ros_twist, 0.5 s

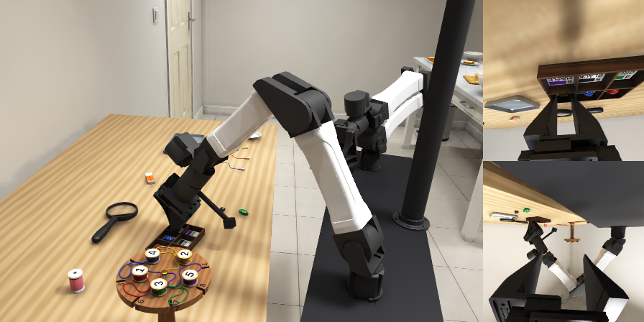R 183 -78 131, 43 86 -27, -88 47 10, 75. L 508 160 18, 56 -5 -83, 8 100 0, 25. Camera 121 993 609, 24 -88 -41, -96 -28 3

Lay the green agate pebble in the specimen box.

right_twist: {linear: {x: 0.000, y: 0.000, z: 0.000}, angular: {x: 0.00, y: 0.00, z: 0.00}}
right_gripper: {position: 0.075}
left_twist: {linear: {x: -0.036, y: -0.034, z: 0.087}, angular: {x: 0.00, y: 0.00, z: 0.04}}
left_gripper: {position: 0.025}
